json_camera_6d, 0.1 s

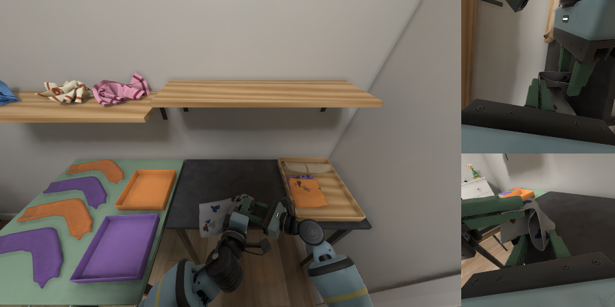R 73 210 579, -81 -12 57, 53 -55 64, 45. L 56 168 528, 33 -49 81, -8 84 54, 3. Base. Head 0 42. Camera 596, 0 -74 -67
{"right": {"position": [0.073, 0.210, 0.579], "rotation": [-0.237, -0.823, -0.515, 0.531, -0.554, 0.641], "gripper": 0.045}, "left": {"position": [0.056, 0.168, 0.528], "rotation": [0.940, 0.240, -0.244, -0.076, 0.840, 0.537], "gripper": 0.003}, "base": [0.000, 0.000, 0.000], "head": [0.001, 0.733]}

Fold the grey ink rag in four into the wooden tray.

{"right": {"position": [0.074, 0.213, 0.581], "rotation": [-0.238, -0.823, -0.515, 0.531, -0.554, 0.641], "gripper": 0.045}, "left": {"position": [0.055, 0.168, 0.528], "rotation": [0.940, 0.240, -0.244, -0.076, 0.841, 0.536], "gripper": 0.004}, "base": [0.000, 0.000, 0.000], "head": [0.001, 0.733]}
